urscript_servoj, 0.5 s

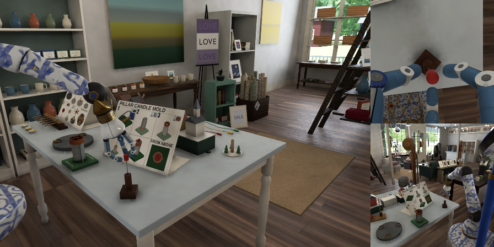R joints 9 18 -20 104 10 40 92, 523 -221 172, 29 -15 -95, -57 -82 -5, 34, tips 0 -25 146, 22 13 145, -21 12 145. Torso joints 495. Base. Camera 25 -1014 586, 68 66 -31, 69 -72 -1
servoj([0.1579, 0.3180, -0.3446, 1.8117, 0.1675, 0.7020, 1.6029])
rq_move(194)
set_thumb([0.000, -0.025, 0.146])
set_index([0.022, 0.013, 0.145])
set_middle([-0.021, 0.012, 0.145])
set_torso([0.495])
set_base([0.000, 0.000, 0.0000])

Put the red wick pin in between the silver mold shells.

servoj([0.1608, 0.3259, -0.3416, 1.8244, 0.1748, 0.6796, 1.5958])
rq_move(205)
set_thumb([0.000, -0.021, 0.146])
set_index([0.018, 0.010, 0.147])
set_middle([-0.017, 0.011, 0.146])
